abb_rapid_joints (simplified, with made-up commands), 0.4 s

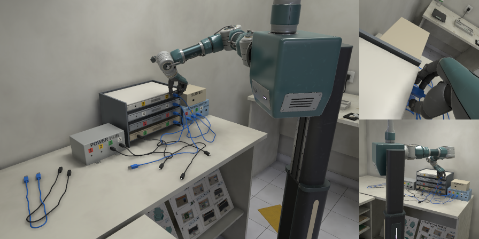R joints 77 96 -94 102 -119 101 -26, 299 -605 202, 12 -16 -98, -80 -60 0, 27, tips 15 27 125, 23 71 125, 6 67 125, -10 41 62, -21 39 58. Torso joints 824. Base. Camera 428 785 639, -10 -92 -38, -99 11 -1
MoveAbsJ [76.8,96.2,-93.8,101.6,-119.3,100.8,-25.9], v10, fine, tool0;
g_MoveTo 27.1;
Set_thumb [14.6,26.6,124.7];
Set_index [23.2,70.6,125.2];
Set_middle [6.2,66.8,125.3];
Set_ring [-9.7,40.5,62.1];
Set_little [-21.2,38.9,57.6];
Set_torso [823.7];
Set_base [0.0,0.0,0.0];

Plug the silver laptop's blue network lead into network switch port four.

MoveAbsJ [76.7,97.6,-93.4,104.5,-119.1,101.8,-24.6], v30, fine, tool0;
g_MoveTo 25.9;
Set_thumb [14.8,26.7,124.8];
Set_index [23.2,68.0,125.2];
Set_middle [6.2,67.1,125.3];
Set_ring [-9.7,40.7,65.4];
Set_little [-21.0,38.8,59.3];
